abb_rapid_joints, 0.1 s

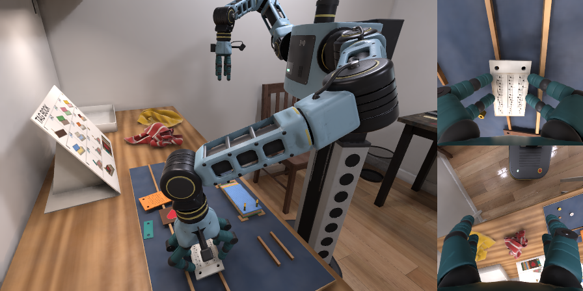R joints -14 136 29 129 -50 69 139, 352 -210 294, 0 0 -100, 0 100 0, 112, tips 19 -66 131, 19 66 131, -19 66 131, -19 -66 131. L joints 72 64 -98 68 -84 74 16, 446 465 16, -17 -6 -98, 96 23 -18, 48, tips 19 32 116, 19 -32 116, -19 -32 116, -19 33 116. Torso joints 724. Base. Camera 454 801 440, -8 -90 -43, -100 8 2
T_ROB_R: MoveAbsJ [-14.5,135.7,29.1,129.3,-49.6,69.3,139.5], vmax, fine, tool0;
T_ROB_R: g_MoveTo 111.7;
T_ROB_R: Set_thumb [18.6,-65.8,131.2];
T_ROB_R: Set_index [18.6,65.7,131.2];
T_ROB_R: Set_middle [-18.6,65.7,131.2];
T_ROB_R: Set_ring [-18.6,-65.7,131.2];
T_ROB_L: MoveAbsJ [71.7,64.2,-97.7,68.4,-84.2,73.9,16.4], vmax, fine, tool0;
T_ROB_L: g_MoveTo 48.1;
T_ROB_L: Set_thumb [18.6,32.0,115.7];
T_ROB_L: Set_index [18.6,-32.3,115.8];
T_ROB_L: Set_middle [-18.6,-32.2,115.7];
T_ROB_L: Set_ring [-18.6,32.8,116.4];
Set_torso [723.7];
Set_base [0.0,0.0,0.0];

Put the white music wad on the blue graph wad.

T_ROB_R: MoveAbsJ [-14.6,135.8,29.2,129.1,-49.5,69.3,139.4], vmax, fine, tool0;
T_ROB_L: MoveAbsJ [71.4,64.0,-97.8,68.1,-84.2,73.6,16.3], vmax, fine, tool0;
T_ROB_L: g_MoveTo 41.6;
T_ROB_L: Set_thumb [18.6,26.9,111.6];
T_ROB_L: Set_index [18.6,-27.3,111.7];
T_ROB_L: Set_middle [-18.6,-27.2,111.7];
T_ROB_L: Set_ring [-18.6,31.5,117.3];
